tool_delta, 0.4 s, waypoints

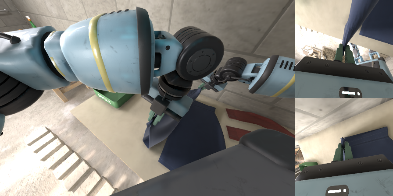R 325 378 457, -6 86 51, 75 37 -54, 7. L 20 268 169, -27 96 -2, 80 21 -56, 9. Base. Head -17 46. Camera 521, 0 72 70, 100 0 0

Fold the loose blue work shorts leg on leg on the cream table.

R500500500500500500499 L500500500500500500497 B500500500
